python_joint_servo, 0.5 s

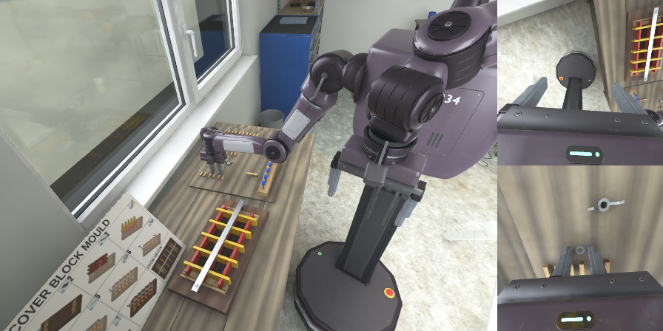R joints 11 22 82 59 43 -79 36, 130 -692 24, 0 0 -100, -33 94 0, 27. L joints 159 4 -126 110 -34 55 -158, 376 -24 479, 0 0 -100, 0 -100 0, 110. Torso joints 854. Base. Camera 735 6 854, -58 -48 -66, -60 80 -5
right.servo_j([0.186, 0.378, 1.426, 1.031, 0.744, -1.382, 0.631])
right.gripper.move(0.027)
left.servo_j([2.776, 0.066, -2.200, 1.926, -0.601, 0.957, -2.751])
left.gripper.move(0.110)
torso.move(0.854)
base.move(0.000, 0.000, 0.000)

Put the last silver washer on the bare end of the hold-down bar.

right.servo_j([0.184, 0.373, 1.421, 1.036, 0.748, -1.376, 0.633])
right.gripper.move(0.000)
